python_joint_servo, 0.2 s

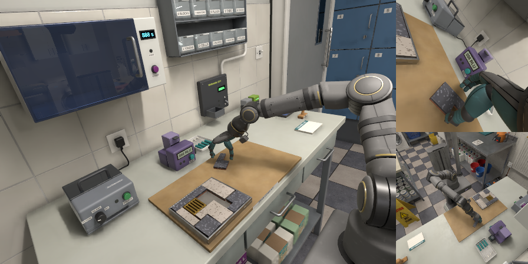R joints 69 51 77 100 -50 33 -6, 561 -45 48, 7 -1 -100, 90 42 6, 61, tips 12 2 105, 18 76 106, 3 76 106. Torso joints 498. Base. Camera 61 484 494, 69 -59 -41, -69 -72 -13
arm.servo_j([1.211, 0.892, 1.347, 1.751, -0.875, 0.583, -0.112])
arm.gripper.move(0.061)
arm.move_thumb(0.012, 0.002, 0.105)
arm.move_index(0.018, 0.076, 0.106)
arm.move_middle(0.003, 0.076, 0.106)
torso.move(0.498)
base.move(0.000, 0.000, 0.000)

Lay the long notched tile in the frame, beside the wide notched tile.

arm.servo_j([1.160, 0.925, 1.310, 1.703, -0.860, 0.643, -0.124])
